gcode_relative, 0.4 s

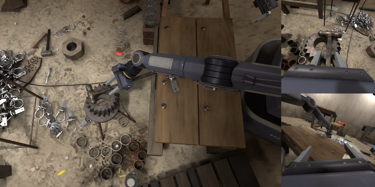R 381 -117 447, 53 84 -7, 79 -47 39, 110. L 769 418 289, 49 57 -66, 75 -66 0, 45. Camera 428 640 1142, 22 -29 -93, -87 -48 -6

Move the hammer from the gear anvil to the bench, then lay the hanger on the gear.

T2 G91 G1 X-0.2 Y0.3 Z0.0 A0.0 B0.0 C0.0 S8.0
